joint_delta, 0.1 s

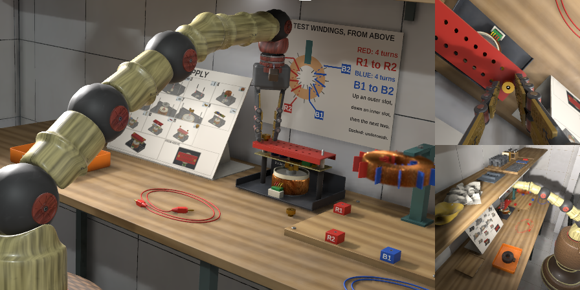R joints -4 55 1 33 0 91 -38, 840 53 146, 0 0 -100, -66 75 0, 29. Torso joints 28. Base. Camera -681 -995 585, 76 60 -25, 63 -77 6

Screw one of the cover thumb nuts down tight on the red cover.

R499512493488499512206500 B500500500
